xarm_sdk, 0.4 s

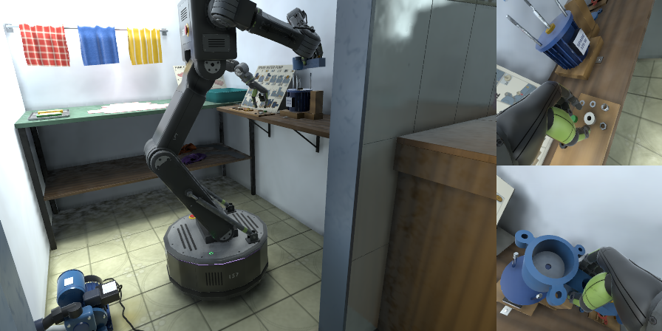R 539 32 1032, 0 -1 -100, 99 14 0, 34, tips 16 22 124, 21 71 126, 4 70 125, -12 70 121, -28 69 109. L 373 257 811, 0 1 -100, -85 52 0, 20, tips 15 -22 124, 16 -71 126, 6 -44 74, -10 -41 66, -21 -39 60. Base. Camera -329 -1296 1027, 35 88 -32, 93 -38 -3
right.set_servo_cartesian([538.9, 32.3, 1031.7, -179.9, 0.3, 98.2])
right.set_gripper_position(300)
right.move_thumb(15.9, 21.7, 124.4)
right.move_index(20.9, 70.5, 125.5)
right.move_middle(3.6, 70.5, 125.5)
right.move_ring(-12.1, 70.1, 121.3)
right.move_little(-27.7, 69.2, 109.4)
left.set_servo_cartesian([372.8, 256.7, 811.3, 179.7, 0.6, -121.5])
left.set_gripper_position(175)
left.move_thumb(14.9, -22.4, 124.2)
left.move_index(15.6, -70.7, 125.8)
left.move_middle(6.3, -43.7, 74.1)
left.move_ring(-9.5, -40.7, 65.9)
left.move_little(-20.9, -39.0, 59.6)
base.move(0.0, 0.0, 0.0)

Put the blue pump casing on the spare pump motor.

right.set_servo_cartesian([539.0, 42.5, 1019.8, -180.0, -0.1, 98.2])
right.set_gripper_position(168)
right.move_thumb(15.3, 56.7, 111.4)
right.move_index(20.0, 51.0, 120.2)
right.move_middle(4.1, 60.5, 122.3)
right.move_ring(-12.5, 65.9, 120.2)
right.move_little(-27.2, 67.1, 109.3)
left.set_servo_cartesian([372.5, 256.3, 811.2, 179.7, 0.6, -121.5])
left.set_gripper_position(176)
left.move_thumb(15.1, -22.2, 124.5)
left.move_index(15.5, -70.8, 125.8)
left.move_middle(6.5, -43.7, 74.5)
left.move_ring(-9.5, -40.7, 65.7)
left.move_little(-21.6, -38.9, 59.6)
base.move(0.0, -0.1, 0.0)
